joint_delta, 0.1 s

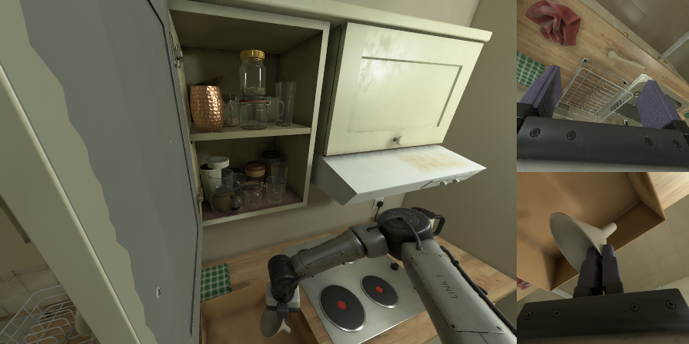R joints 101 62 -124 117 -96 70 104, 422 -335 1162, -6 -5 -100, -75 -66 7, 5. L joints 99 51 -89 105 98 -96 54, 508 263 1362, 0 0 -100, 0 100 0, 94. Torso joints 753. Base. Head -41 23. Camera 229 -61 1779, 69 -61 -39, -66 -75 0

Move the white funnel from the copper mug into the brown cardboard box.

R421453507439479512504495 L501500500500501499500500 B500500500
